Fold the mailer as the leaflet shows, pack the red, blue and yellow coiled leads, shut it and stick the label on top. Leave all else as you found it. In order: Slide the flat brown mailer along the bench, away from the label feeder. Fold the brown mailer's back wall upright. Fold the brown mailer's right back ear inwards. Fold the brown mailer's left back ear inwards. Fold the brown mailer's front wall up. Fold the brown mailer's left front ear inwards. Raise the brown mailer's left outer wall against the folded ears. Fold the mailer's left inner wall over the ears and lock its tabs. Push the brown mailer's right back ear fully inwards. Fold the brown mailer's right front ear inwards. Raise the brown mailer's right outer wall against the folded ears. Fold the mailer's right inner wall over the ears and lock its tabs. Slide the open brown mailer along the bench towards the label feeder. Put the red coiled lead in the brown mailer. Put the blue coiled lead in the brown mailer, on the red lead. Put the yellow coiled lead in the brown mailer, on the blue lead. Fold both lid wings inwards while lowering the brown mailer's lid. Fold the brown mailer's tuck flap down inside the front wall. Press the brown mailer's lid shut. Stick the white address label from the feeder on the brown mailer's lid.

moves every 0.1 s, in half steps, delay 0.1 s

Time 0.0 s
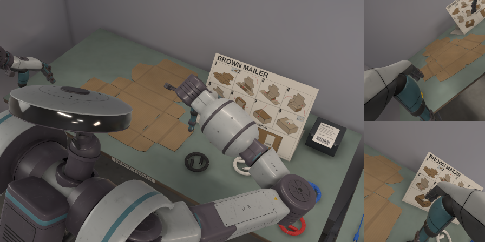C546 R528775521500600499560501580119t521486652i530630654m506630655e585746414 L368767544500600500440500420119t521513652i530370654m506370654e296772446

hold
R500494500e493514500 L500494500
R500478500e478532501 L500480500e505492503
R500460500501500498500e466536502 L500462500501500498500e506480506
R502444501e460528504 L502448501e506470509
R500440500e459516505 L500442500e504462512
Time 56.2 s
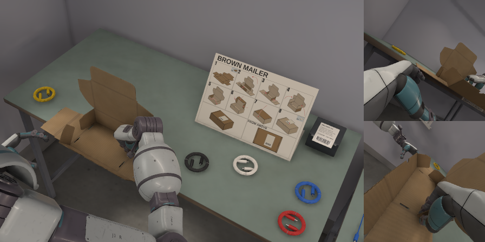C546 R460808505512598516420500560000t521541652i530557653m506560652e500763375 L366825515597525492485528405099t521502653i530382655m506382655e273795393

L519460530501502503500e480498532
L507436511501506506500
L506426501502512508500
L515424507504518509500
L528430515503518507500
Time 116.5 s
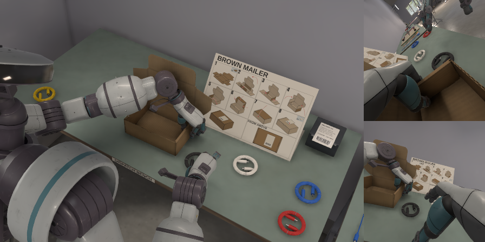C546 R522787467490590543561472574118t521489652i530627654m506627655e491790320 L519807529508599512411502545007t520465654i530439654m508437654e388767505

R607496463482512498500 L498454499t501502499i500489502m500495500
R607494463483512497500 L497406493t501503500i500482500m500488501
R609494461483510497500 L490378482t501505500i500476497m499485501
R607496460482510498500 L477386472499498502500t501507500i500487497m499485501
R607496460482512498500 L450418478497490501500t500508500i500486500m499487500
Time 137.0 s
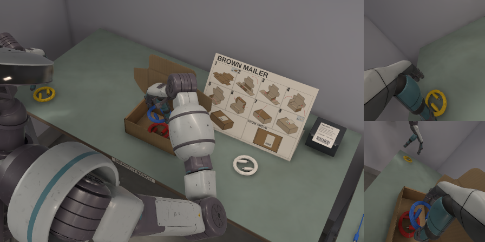C546 R486783534503600506437497578086t521506653i530613655m505612654e525771411 L358784582500600500481500402119t522511653i530373654m506373655e276751473

R500580500t501526499i498482500 L500592504
R501580498 L501590503
R500562500t501525498 L499576502
R500552500 L501570498
R500536500t502526498 L500550500
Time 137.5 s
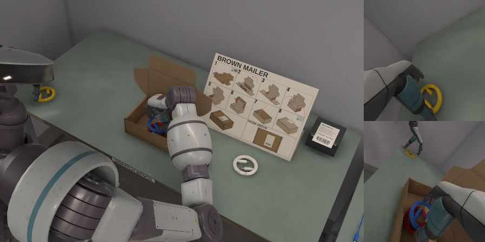C546 R486797534503600506437497578086t521506653i530613655m505612655e522775407 L358800583500600500480500402119t522511653i530373654m506373655e279758469

L500526500
Rt501524499i498483500m502493499
Rt501522499i498485500 Lm500499500
Rt501521500m502494500
Rt501520500i498486501 L500504500
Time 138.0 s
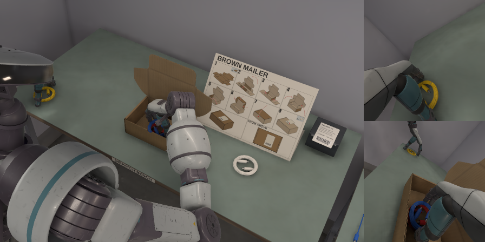C546 R486803534503600506437497578086t521506653i530613655m506612654e521777405 L358808583500600501480501402118t522511653i530373654m506373654e281760467

hold
Rt501523499i498484500m502493499
R499498502t502529498i498480500m502490499
Rt502533497i498478499m502489499 Lm500499500
Rt502532497m502490499
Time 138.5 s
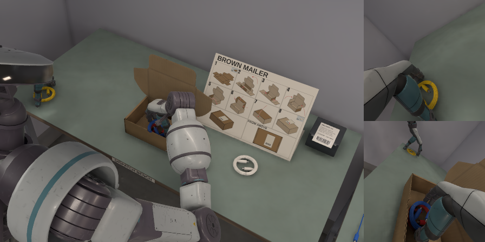C546 R486803534503600506437497578086t521506653i530613655m506612654e521777405 L358808583500600501481501402118t522511653i530373654m506373654e281760467

Rt502530498i498480500
Rt502528498i498481500m502491500
Rt501521500i498486501m501494500 Lt499496500i500502500m500502500
R501498503t500507500i499495500m500498500 Lt499493500i500505500m500506500
R501496503t500499500i500500499m500500499 L500498500t500491500i500508500m500509500
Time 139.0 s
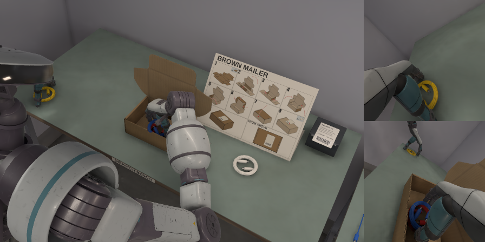C546 R486803534503600506437497578086t521506653i530613655m506612654e521777406 L358809583500600501481501402118t522511653i530373654m506373654e281760467

R500492500i500501500m500501500 L498474499t500490500i500509500m500512501
R498486499 L498444499t500494500i500510500m500513501
R500460500t500501500i500501500m500501500 L499408502t500493500i500505500m500505500
R501432498t500498500i500502500m501503500 L506396499498502499500t500495500i500505500m500505500
R504408498t500492500i500507500m501507500 L531410488500512500500t500493500i500502500m500501500
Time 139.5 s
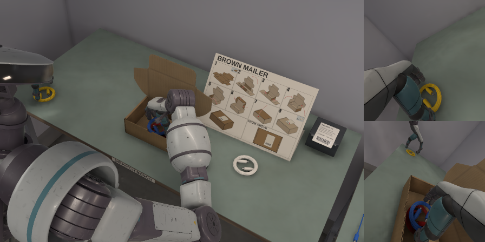C546 R486800534503600506437497578090t521504653i530615655m505614654e522776407 L358799583500600500481500402090t522497653i529387655m506387655e279757470

R508404495500504504500t500490500i500508500m500507500 L561444474500522500500t500486501i500508501m500505500
R523428486502516513500t500494500i500504500m500504500 L589474466500530500500t500500501i500502500m500502500
R542458477505526519500i500499500 L604488461500536500500t500504500
R555480468504532524500 L612494459502538501500
R555478468506534525500 L613492457502538501500
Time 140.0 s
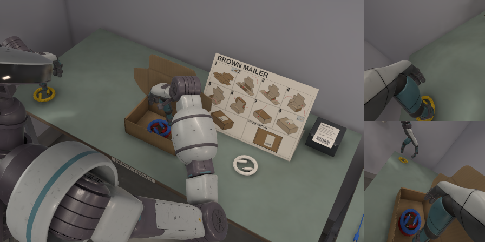C546 R489781532497600508445492583107t521495653i530622655m506621654e526772406 L373786577500600501462501407079t521491654i529392655m506391655e280752477

R553480467504534524500 L612494456501538498500
R552480469505532522500e492526441 L611496458501538498500
R552482469507532523500e489526442 L610496460501538498500
R552482469506534525500 L611494458501538498500
R552482469504534524500 L611494458501538498500
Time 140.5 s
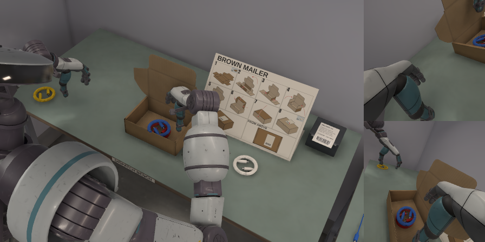C546 R502775525480597516474479594106t521495653i530621655m506621654e526778391 L401784567500600503434502425082t521493653i529391655m506391655e290756486

R551480470504532524500 L612494456500538500500
R549480474507532523500 L611496458502538501500
R550478479507534523500 L611496458501540498500
R550474488505534522500 L610494460501538498500
R549472493504532524500 L610494460501538498500
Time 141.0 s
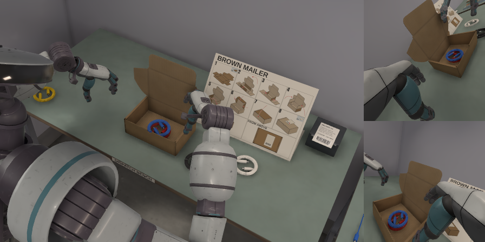C546 R514770518467590528507472596106t521495653i530621655m506621654e523783379 L429783556500600504413502450082t521493653i529391655m506391655e307762495

R547472496506532525500 L611494458502538501500
R547474496507534523500 L611496458502538501500
R547472496505534522500 L611494458501538498500
R548472494505534522500e468518506 L609496457501538498500
R547472496507534523500e465520511 L609498457500536500500
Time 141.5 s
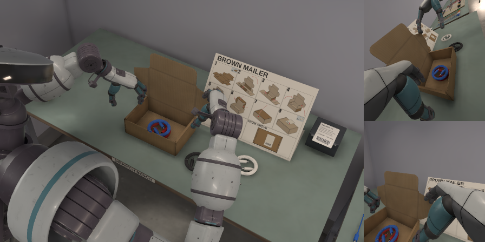C546 R525763518460582542536472589106t521495653i530621655m506621654e517787377 L454782547501600506402502478082t521493653i529391655m506391655e330765504

R547474496507534523500e466518514 L609500457502534501500
R547474496504532524500e468516518 L609506457501530498500
R544476501505530522500e470512526 L602510460501526498500
R531496541503520514500 L566508473
R521518576501510506500 L528504489500506500500
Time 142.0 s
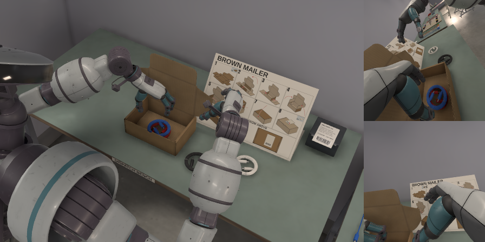C546 R538755517458570558567481572106t521495653i530621655m506621654e509791381 L483782535503600506400503509082t521493653i529391655m506391655e354766509

R509518569
R501510533
hold
hold
hold
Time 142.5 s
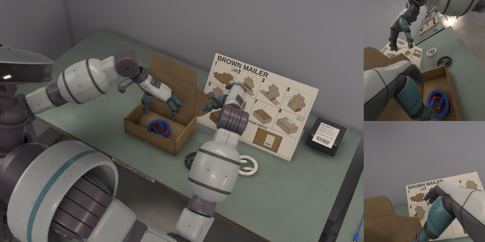C546 R541757529459568560571482569106t521495653i530621655m506621654e508790389 L487783534503600506401502512082t521493653i529391655m506391655e358766509

hold
hold
R499502502 L498500503
L496500502
hold
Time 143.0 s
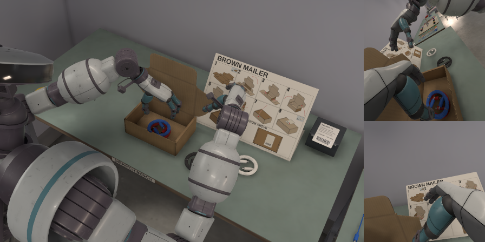C546 R541757528459568560571482568106t521495653i530621655m506621654e508790389 L487783534503600506401503512082t521493653i529391655m506391655e358766509

hold
hold
Rt500501500i500498500m500498500 L460500515500486500500t500502500i500498500m500498500
Rt500505500i500495500m500495500 L417502531498472499500t500505500i500494500m500495500
Rt500508500i500492500m500491500 L388502544498464499500t500508500i500491500m500492500
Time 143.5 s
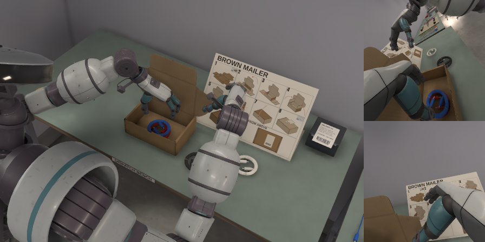C546 R541758528459568561571482568105t521495653i530620655m506621654e508790389 L485783535503600506400502510083t521494653i529391655m506390655e355766509

Rt500510500i500490500m500490500 L387500543498464499500t500510500i500490500m500490500
Rt500510500i500489500m500489500 L391500543498464499500t500511500i500490500m500489500
Rt500511500i500489500m500489500 L393504540497464501500t500509500i500491500m500490500e406498470
Rt500510500i500490500m500489500 L393504540499464502500t500505499m500494500e411496469
Rt500510500i500490500m500490500 L392502542499464502500
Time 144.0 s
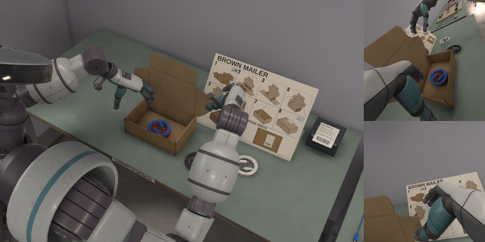C546 R541757528459568561571482568075t521509653i530605655m506605654e508790389 L457783545503600505402504478114t521509653i530375655m506375655e330766503

Rt500509500i500489500m500490500 L391500543500464500500
Rt500509500i500489500m500489500 L391500543498466499500
Rt500509500i500489500m500489500 L392502542497464501500
Rt500510500i500490500m500489500 L392502542497464501500
Rt500510500i500495500m500495500 L392502542499464502500
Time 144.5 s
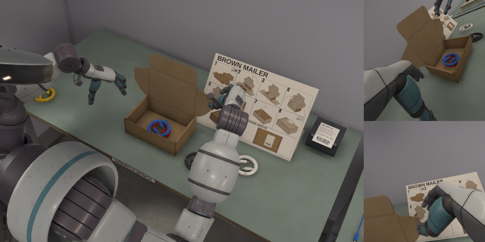C546 R541757528459568561571482569047t521522653i530589655m506590655e508790389 L433783555502600504412504452118t521511652i530373654m506373655e308762495

Rt500501500i500499500m499500500 L391502543499464502500
Rt501508498i500492498m500496499 L392502542499464502500
Rt500501500i500498500m500498500 L392502542499466502500
Rt500501500m500499500 L392502542499466502500e447478465
Rt501511498i500494499m500497499 L392502542498464499500
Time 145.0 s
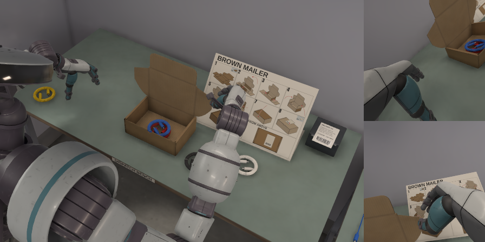C546 R541757528459568561571482569024t522534653i530578654m506581654e508790389 L403784566500600502433502426118t521511652i530373654m506373655e291755487

Rt500501500i500501500m500499500 L393502540498464499500
Rt500503500i500499500m500499500 L392500542499464502500
Rt499496501i500505501m500501501 L392502542499464502500
L392502542499464502500
Ri500502500m500501500 L392502542499464502500
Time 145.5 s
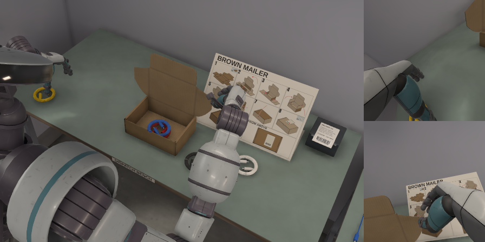C546 R541757528459568561571482568021t522537653i530579654m506580654e508790389 L376784576501600501459501409118t521511652i530373654m506373655e279750478

L399502539499466502500
L435502526499478502500
L473502509
hold
hold
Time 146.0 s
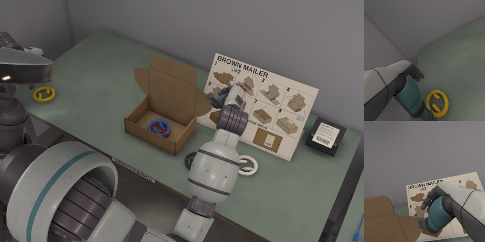C546 R541757528459568561571482568025t522535653i530580654m506581654e508790389 L357784584501600500480500402118t521511652i530373654m506373655e275749474

hold
hold
hold
R498498499 L501500498
hold
R501498498
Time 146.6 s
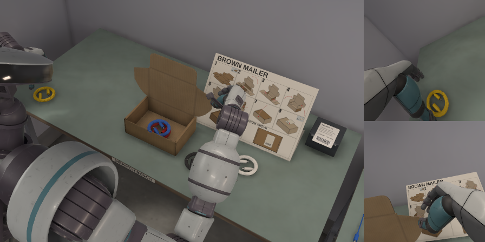C546 R541757528459568560571482568025t522535653i530580654m506581654e508790389 L357784584500600500480500402118t521511652i530373654m506373655e275749474

hold
hold
hold
L503542499
L503582499
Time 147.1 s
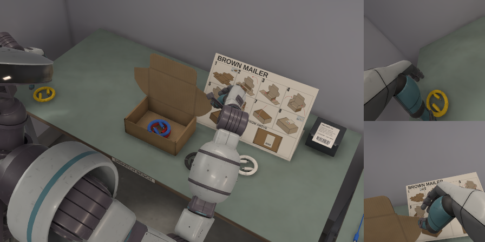C546 R541757528459568561571482568025t522535653i530580654m506581654e508790389 L357784583500600500480500402118t521511652i530373654m506373655e275749474

L504604498
L502586501
L501574498
L501560498
L501538498
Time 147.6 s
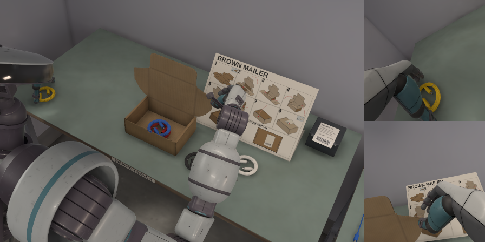C546 R541757528459568560571482568025t522535653i530580654m506581654e508790389 L358806583500600500480500402118t521511652i530373654m506373655e279757469

L500514500
hold
hold
hold
Lt500494501i500504500m500504500
Lt500490501i500508500m500507500
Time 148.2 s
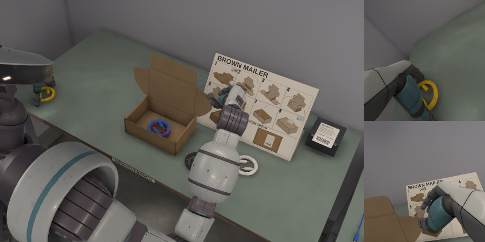C546 R541757528459568561571482568025t522535653i530580654m506581654e508790389 L358808583500600501480501402117t521510653i530373654m506373654e280759468

Lt500488500i500510500m500510500
Lt500489500i500509500m500513501
Lt500496500m500513501
Lt500496500i500505500m500511500
Lt500499500i501500500m500505500
